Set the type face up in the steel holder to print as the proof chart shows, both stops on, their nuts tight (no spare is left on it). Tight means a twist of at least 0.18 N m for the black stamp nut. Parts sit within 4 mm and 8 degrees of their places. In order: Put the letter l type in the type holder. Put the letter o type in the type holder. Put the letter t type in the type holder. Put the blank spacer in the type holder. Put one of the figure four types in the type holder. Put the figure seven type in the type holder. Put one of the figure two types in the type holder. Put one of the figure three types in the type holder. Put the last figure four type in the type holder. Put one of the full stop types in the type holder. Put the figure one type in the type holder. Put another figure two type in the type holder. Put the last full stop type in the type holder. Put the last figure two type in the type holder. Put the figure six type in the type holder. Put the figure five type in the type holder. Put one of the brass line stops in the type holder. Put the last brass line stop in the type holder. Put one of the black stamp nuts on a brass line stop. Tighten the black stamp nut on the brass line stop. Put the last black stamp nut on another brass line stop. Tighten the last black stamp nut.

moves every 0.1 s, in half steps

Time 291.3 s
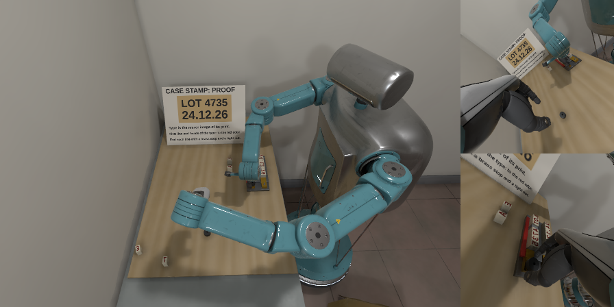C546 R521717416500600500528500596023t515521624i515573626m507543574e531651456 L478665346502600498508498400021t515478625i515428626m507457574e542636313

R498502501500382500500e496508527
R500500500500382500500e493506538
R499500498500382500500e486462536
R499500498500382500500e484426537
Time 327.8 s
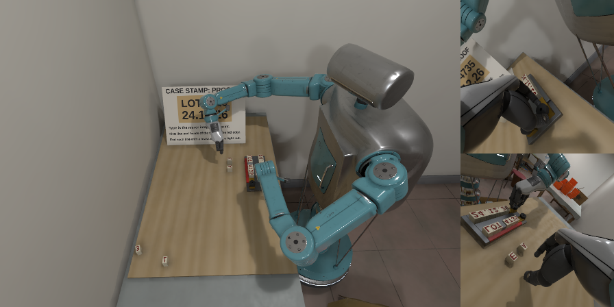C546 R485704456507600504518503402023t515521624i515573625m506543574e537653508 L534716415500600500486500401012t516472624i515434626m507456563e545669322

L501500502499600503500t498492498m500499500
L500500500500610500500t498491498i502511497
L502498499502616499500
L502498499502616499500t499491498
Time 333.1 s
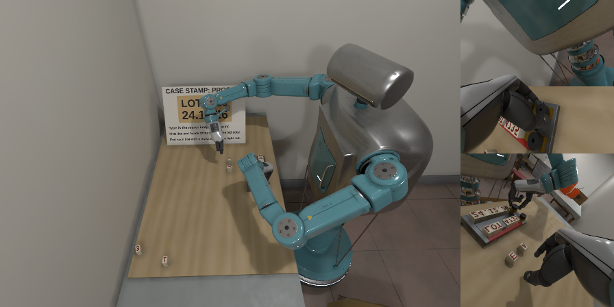C546 R485704456507600504518503402023t515521624i515573625m506543574e537653508 L534717416500600500427500432012t516473624i515435625m506456566e540670336

L499498498499620498500
L499500498500620500500e477466604
L499498498501620502500i502511497m500499499e477444598
L499498498501620502500t500497499i501508498e483436590
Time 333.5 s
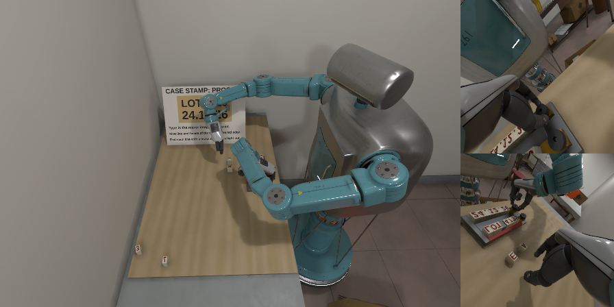C546 R485704456507600504518503402023t515521624i515573625m506543574e537653508 L534717415500600500401500513012t515473624i515436625m506456563e534663358

L497500499500620500500t501499500i501505499m500499500
L497500497498620501500t501498500i501506499m500500502
L497500499501618502500t501498500i501505499
L498500501500606500500
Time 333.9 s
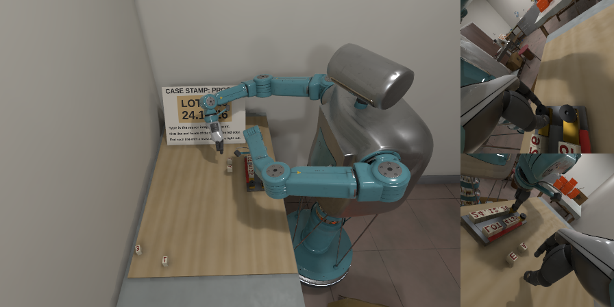C546 R485704456507600504518503402023t515521624i515573625m506543574e537653508 L534717415500600500446500584014t515474624i515436625m506456564e534656371

L498500501500590500500t500497499m500500501
L500500500500556500500t500499500i500502500
L500500500500520500500t500501500i500499500m500500499
L500500500500476500500t500501500i500499500m500500499
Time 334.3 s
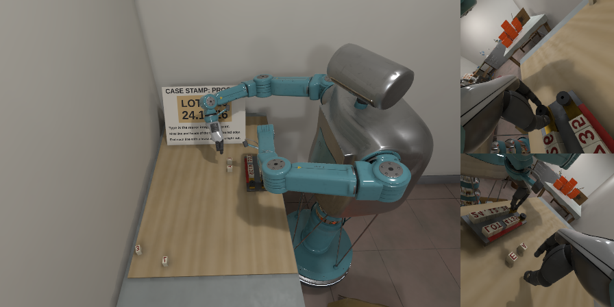C546 R485704456507600504518503402023t515521624i515573625m506543574e537653508 L534717415500600500486500599015t515475624i515435626m506456565e534653373

L503500501500442500500t500502500i500498500e501510496
L503500501500412500500t500502500i500497500
L500500500500392500500t500504500i500495500m500500501
L500502500500384500500t500503500i500494500m500499503
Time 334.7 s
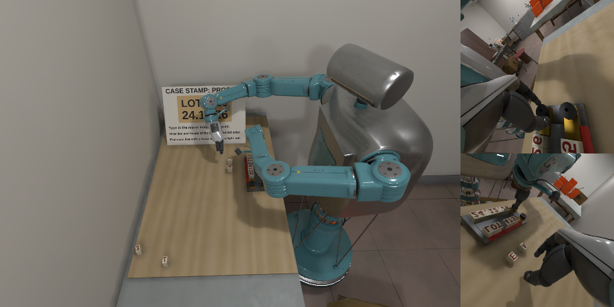C546 R485704456507600504518503402023t515521624i515573625m506543574e537653508 L534717415500600500434500575019t515478624i515432626m506456564e534657370

L500500500500382500500m500501507e492514437
L500500500500382500500m500501507e489498421
L500500500500382500500
L501500502500382500500m500500503
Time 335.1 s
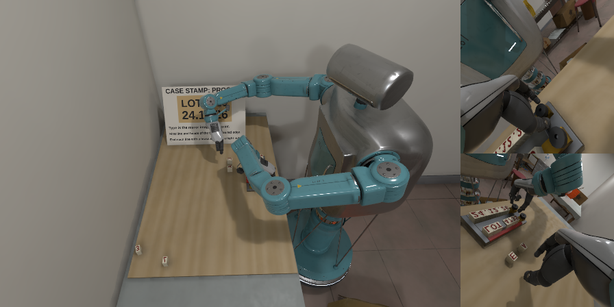C546 R485704456507600504518503402023t515521624i515573625m506543574e537653508 L534717415500600499400500499023t515480624i515427626m506457572e533659355

L500500500502382499500m500500502
L500500500502382499500
L500500500500382500500m500500501
L500500500501386502500
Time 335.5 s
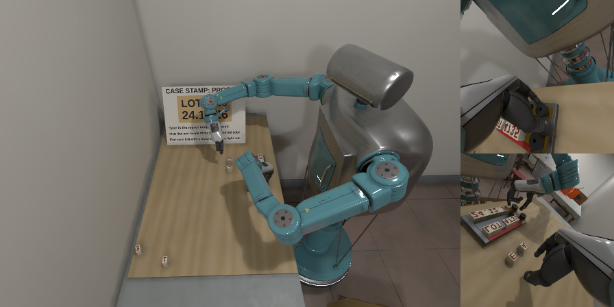C546 R485704456507600504518503402023t515521624i515573625m506543574e537653508 L534717415500600498436499423023t515480624i515427626m506457574e538664333

L500500500503392501500
L503498501503396501500e539532445
L503498503502396499500e558582471
L501500502501392502500e564602496
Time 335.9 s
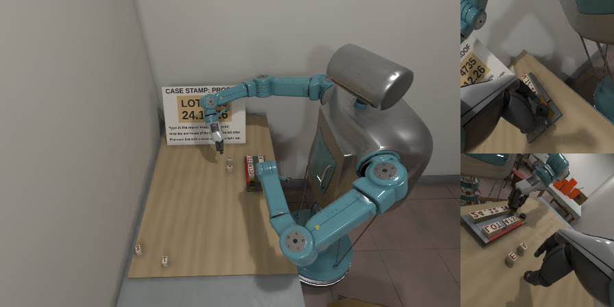C546 R485704456507600504518503402023t515521624i515573625m506543574e537653508 L534717416501600499507499400023t515480624i515427626m506457574e546671322

L497500499501386502500
L498498501501388502500t500495500i500506500
L499498503501398502500
L501498502499422503500t500495500i500506500
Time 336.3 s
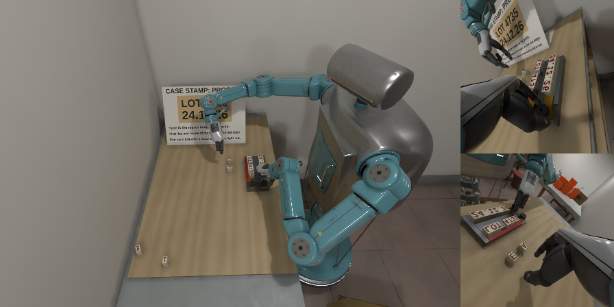C546 R485704456507600504518503402023t515521624i515573625m506543574e537653508 L534717416501600500575499434017t515476624i515431626m506457574e555687328

L500498500499458503500t500496500i500506500
Lt500501500i500506500
Lt500501500i500507500
Lt500495499i500504499
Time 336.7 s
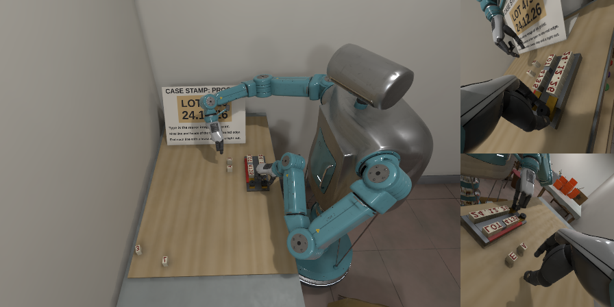C546 R485704456507600504518503402023t515521624i515573625m506543574e537653508 L533716416500600500586500450015t515476625i515436626m506457574e556690333

Lt501490498i501507497m500500498
Lt502486497i502510496m500500497
L502502499m500500497
Lt501488497m500500497
L503500501i501511497m500500497
Lt501489498m500500497
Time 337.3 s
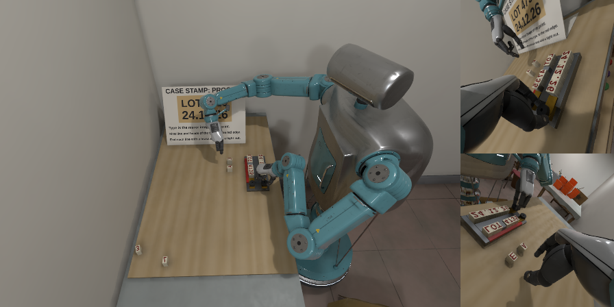C546 R485704456507600504518503402023t515521624i515573625m506543574e537653508 L534717415500600500586500449012t515473624i515436625m507456570e556690333

hold
Lm500500497
L502500499500502500500
L503502501500528500500m500500497
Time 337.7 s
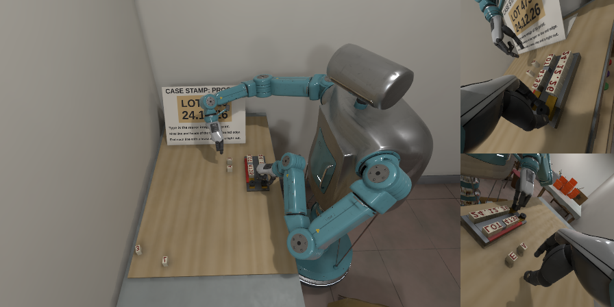C546 R485704456507600504518503402023t515521624i515573625m506543574e537653508 L534717415500600500585500447012t514473624i515436626m507456566e556690333

L503502501500562500500
L502502499499592498500m500499498
L502502499499608498500
L502502499501614497500
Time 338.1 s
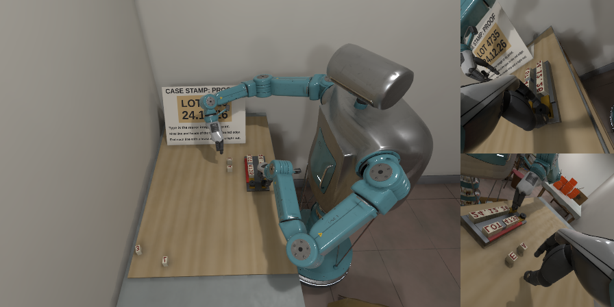C546 R485704456507600504518503402023t515521624i515573625m506543574e537653508 L534717416500600499533499406012t515473624i515435626m507455564e552680323

L502502499501612497500e456434493
L501500497502608499500
L501500497502608499500
L501502497501612497500
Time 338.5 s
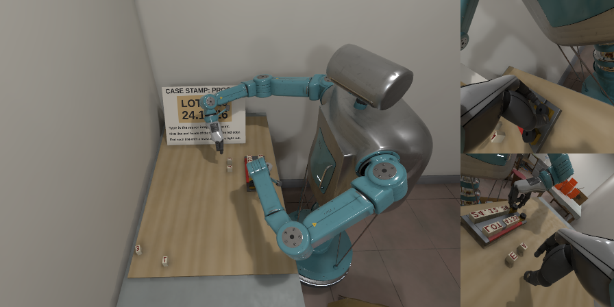C546 R485704456507600504518503402023t515521624i515573625m506543574e537653508 L534717416500600500456500410012t515472624i515435626m507455564e543670326

L502502499499616498500
L502500499500620500500e464476598
L501500497500620500500
L501502497500620500500e477468606
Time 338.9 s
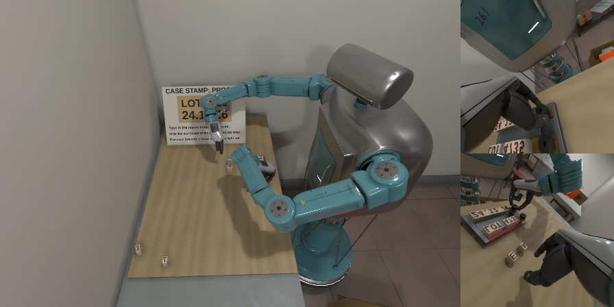C546 R485704456507600504518503402023t515521624i515573625m506543574e537653508 L534717415500600500403500475012t515473624i515435626m507455564e536666345

L501502497500620500500
L499500498500620500500e490462594
L499500498501620502500
L499502498499620503500
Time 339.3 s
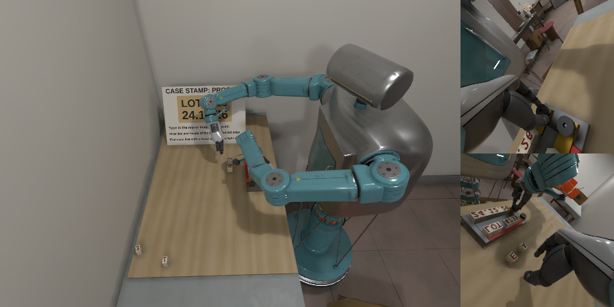C546 R485704456507600504518503402023t515521624i515573625m506543574e537653508 L534717415501600501418500558013t515473625i515436626m507455564e534659365

L499500498499620503500t500493498i501509498m500500499e503472554
L499500498500612500500t500494498i501507498
L497502499500598500500t500493498i501508498m499500500
L497502499500572500500t500495499i501505499m500500501
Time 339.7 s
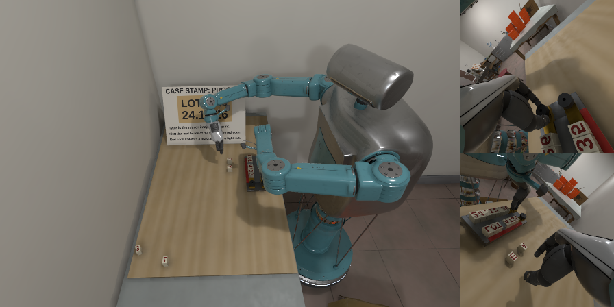C546 R485704456507600504518503402023t515521624i515573625m506543574e537653508 L534717415500600500481500598013t515474624i515436626m506455563e534654373

L500500500t500499500i500501500
L500500500500492500500t500501500i500499500
L500500500500456500500t500501500i500498500
L500502500500424500500t500502500i500498500
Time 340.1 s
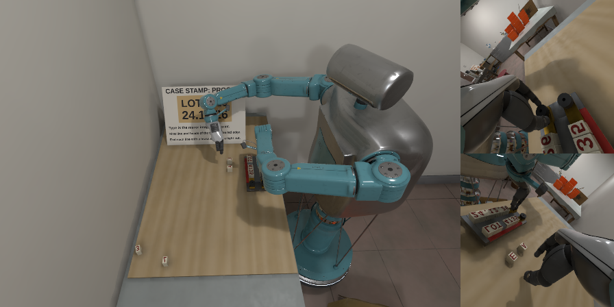C546 R485704456507600504518503402023t515521624i515573625m506543574e537653508 L534717415500600500469500595016t515476624i515434626m507455564e534654373

L503502501500400500500t500502500i500497500
L501500502500388500500t500505500i500493500m500500502
L500500500500384500500t500503500m500501505e497520446
L500500500500382500500m500502507e492504431
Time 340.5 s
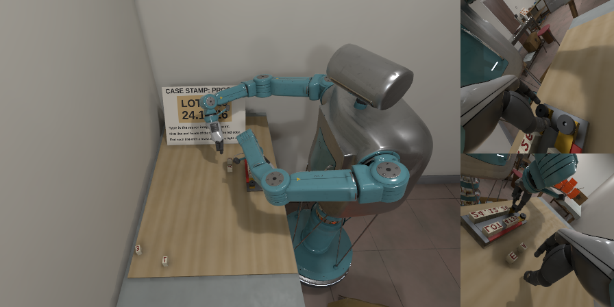C546 R485704456507600504518503402023t515521624i515573625m506543574e537653508 L534717415500600500410500543023t515480624i515428626m507456567e534660366

L500500500500382500500m499501507
L500500500500384500500m499500505
L500500500502384499500
L501500502502382499500
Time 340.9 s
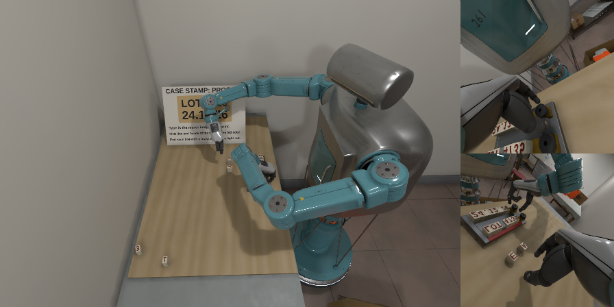C546 R485704456507600504518503402023t515521624i515573625m506543574e537653508 L534717415500600499408499460023t515480624i515427626m506457573e535663347

L501500502500382500500e526514393
L500500500500384500500m500500501
L500500500503390501500
L503500501503392501500e537518431
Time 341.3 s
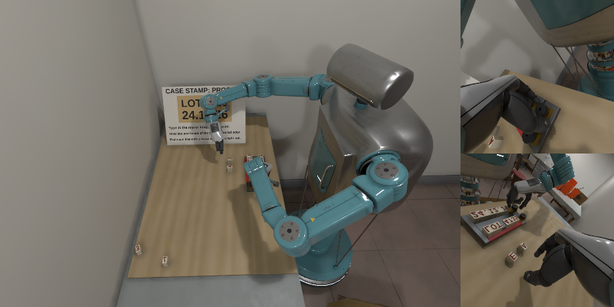C546 R485704456507600504518503402023t515521624i515573625m506543574e537653508 L534717415500600499468499405023t515480624i515427626m506457574e540665327

L503498503503392501500e553560456
L501498502501390502500e558584479
L497500499501386502500
L498500501501386502500t501496500i500505500
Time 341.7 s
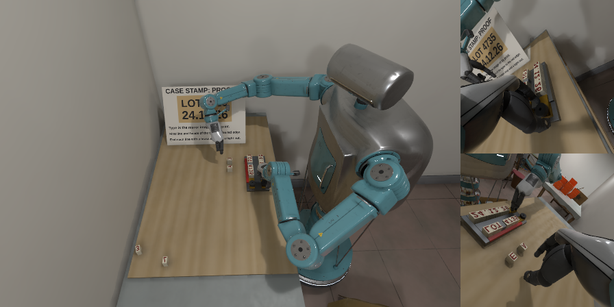C546 R485704456507600504518503402023t515521624i515573625m506543574e537653508 L534717415501600499546499411023t515480624i515427626m506457574e551679322

L499498503501396502500t501495500i500507500
L499496503501416502500t500495500i500507499
L500498500499452503500t500496500i500507499
Lt500496500i500506500
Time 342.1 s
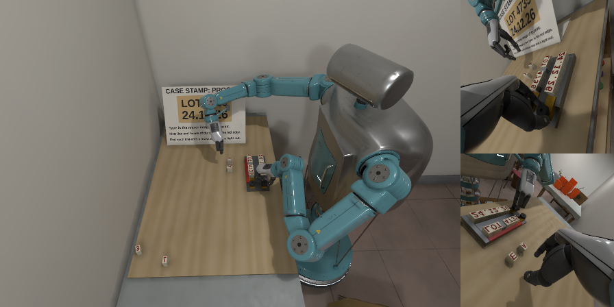C546 R485704456507600504518503402023t515521624i515573625m506543574e537653508 L534717415501600500583500444014t515475624i515434625m506457574e555688330

Lt500501500i500502500
Lt500497499i500503499
L500500500500500500500t500493498i501507497m500500498
L500502500500520500500t501490498i502510497m500500497
L502502499500552500500m500500497
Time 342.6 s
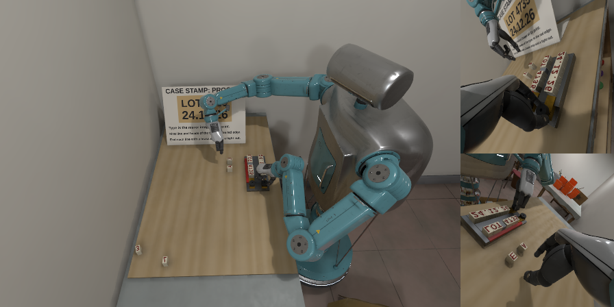C546 R485704456507600504518503402023t515521624i515573625m506543574e537653508 L534717416500600500580500439012t515473624i516436625m506457572e555688330

L502500499500584500500t501490498i501509498m500500497
L503500501499604498500m500500497
L502502499501612497500i501510497m500500497
L502500499501614497500t500492498m500500497
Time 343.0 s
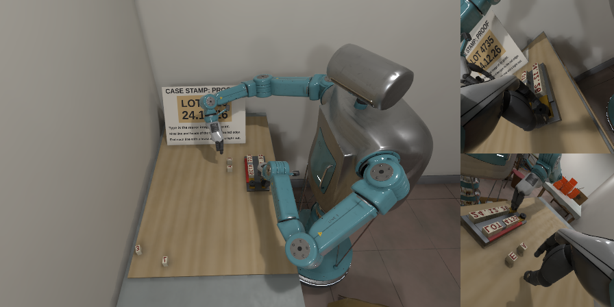C546 R485704456507600504518503402023t515521624i515573625m506543574e537653508 L534717416500600499523499403011t516472624i515435625m506457569e549676322

L502500499502614499500
L502500499502614499500m500500497
L502500499501616497500
L502500499499618498500m500500497
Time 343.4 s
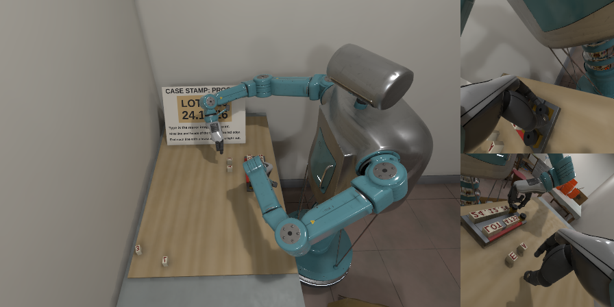C546 R485704456507600504518503402023t515521624i515573625m506543574e537653508 L534717416500600499444499417011t515472624i515435625m506457565e541669331

L502500499500618500500
L502500499500618500500
L501500497500618500500m500498499
L501500497500616500500e483460598
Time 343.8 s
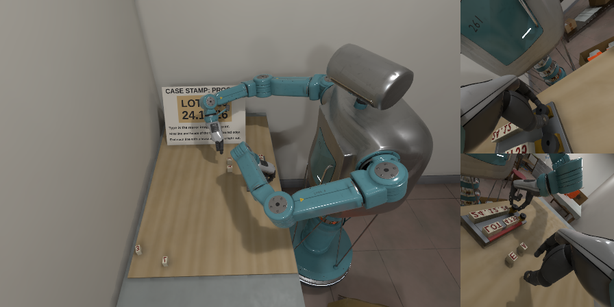C546 R485704456507600504518503402023t515521624i515573625m506543574e537653508 L534717415500600500401500488012t515473624i515436625m506456563e535666352

L499500498500616500500e487450590
L499500498500616500500
L499500498500616500500
L499500498501618502500
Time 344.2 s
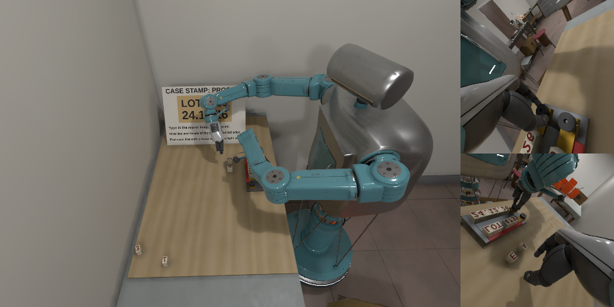C546 R485704456507600504518503402023t515521624i515573625m506543574e537653508 L534717415501600500425501566013t515473624i515436625m506455563e534658368

L499500498501610502500
L499500498500594500500
L499500498498566501500t501495499i501504499
Lt500499500i500499500
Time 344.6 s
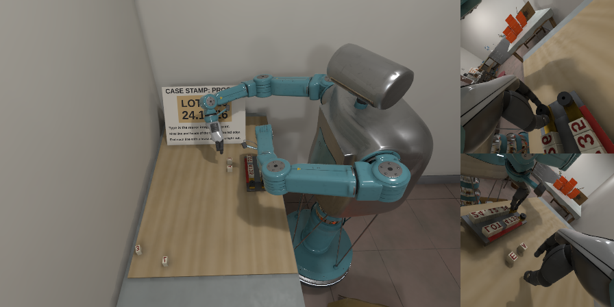C546 R485704456507600504518503402023t515521624i515573625m506543574e537653508 L534717415500600500483500599013t515474624i515436625m506455563e535655373

L500500500500488500500t500501500
L500500500500452500500i500498500
L500500500500422500500t500502500i500498500
L500502500500398500500t500502500i500497500e500520473
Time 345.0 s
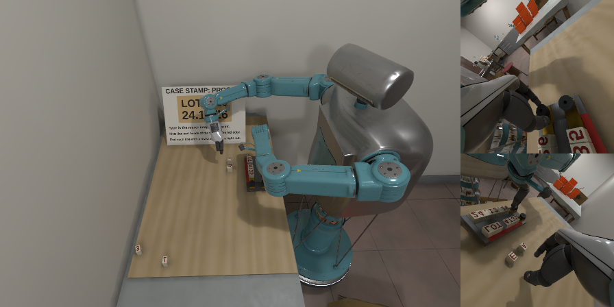C546 R485704456507600504518503402023t515521624i515573625m506543574e537653508 L534717415500600499456501590017t515476624i515434625m506455563e535657372

L500502500500386500500t500504500i500496500
L501500502500384500500t500503500i500496500m500501503e494510441
L501500502500382500500i500496500m500502507e491502425
L500498500500382500500m500502507
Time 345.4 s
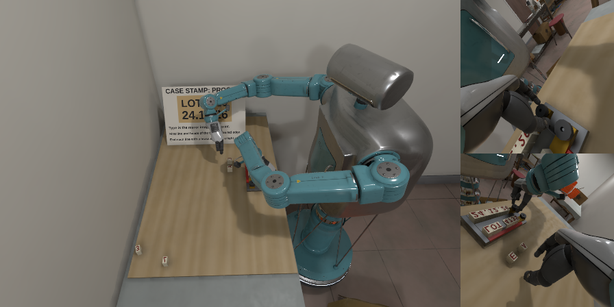C546 R485704456507600504518503402023t515521624i515573625m506543574e537653508 L534717415500600499404500527022t515479624i515429625m506456566e534659361

L500500500500382500500m500500507
L500500500502382499500m500500505
L501500502503384501500
L500500500501384502500
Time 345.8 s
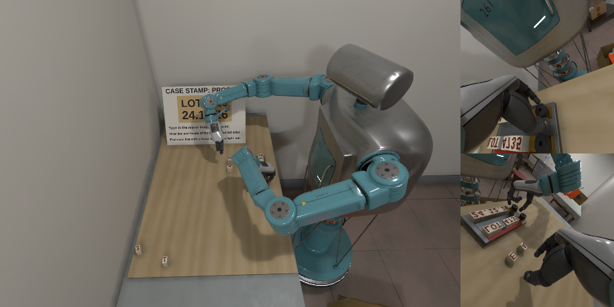C546 R485704456507600504518503402023t515521624i515573625m506543574e537653508 L534717415500600499416499445022t515480624i515428625m506457573e536664340

L500500500500384500500
L500500500502388499500
L503500501503392501500e541530438
L503498503503392501500e557570463
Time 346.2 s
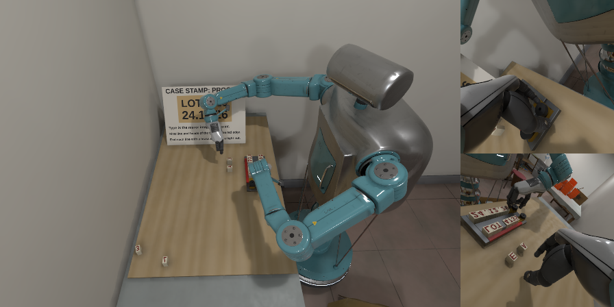C546 R485704456507600504518503402023t515521624i515573625m506543574e537653508 L534718415500600498483499402022t515480624i515428625m506457574e543668323

L501498502501390502500e559582487
L498500501501386502500
L498498501501386502500t501496500i500502500
L499498503501398502500t501495500i500503500
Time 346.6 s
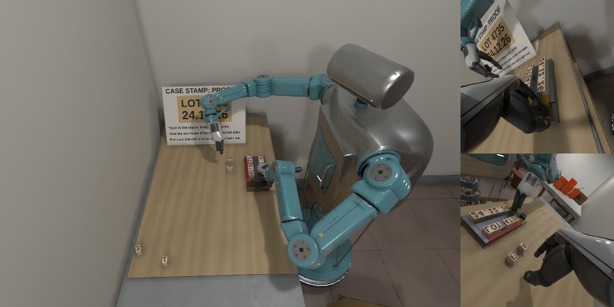C546 R485704456507600504518503402023t515521624i515573625m506543574e537653508 L534717415501600500559499420021t515479624i515428625m506457574e553683324

L498498501501420502500t500495500
L500498500499456503500t500496500i500503500
L500500500499484503500t500496500i500503500
L501500502t500501500
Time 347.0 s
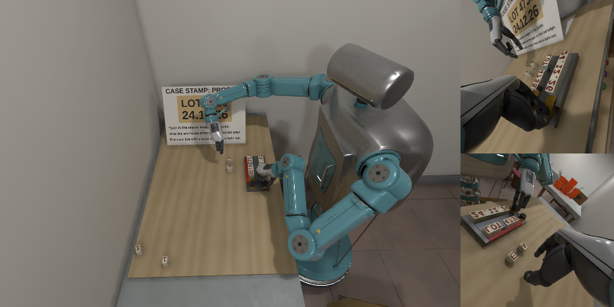C546 R485704456507600504518503402023t515521624i515573625m506543574e537653508 L534717415500600500585500447015t515474625i516431625m506457574e556690332

Li500503501
hold
Li499504500
Li500507500
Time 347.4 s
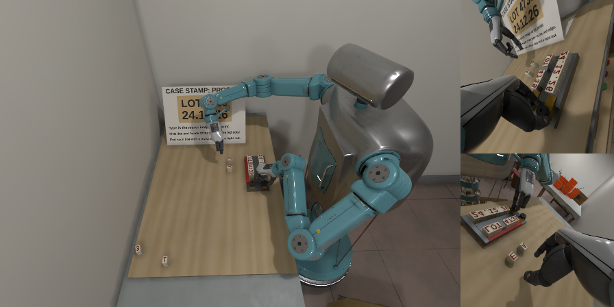C546 R485704456507600504518503402023t515521624i515573625m506543574e537653508 L534717416500600500585500447015t515476624i515434626m506457574e556690332

L500502500500510500500t500498500i500503499
L502502499500540500500t501494499i501506498
L502502499499572498500t501490498i501509497m500500497
L502500499499598498500t501490498i502511497
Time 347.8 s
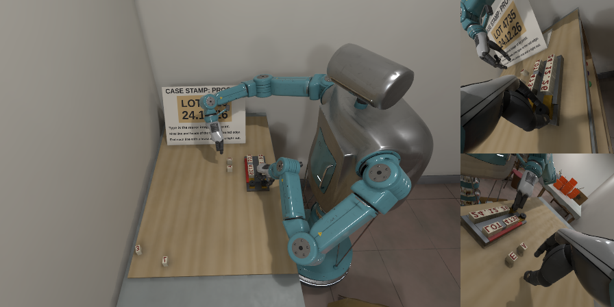C546 R485704456507600504518503402023t515521624i515573625m506543574e537653508 L534717416500600499561499421012t516473624i515435625m506457572e554686327

L502500499500610500500t500491498m500500497
L502500499502614499500i502512497m500500497
L502500499501612497500m500500497
L502500499501612497500m500500497
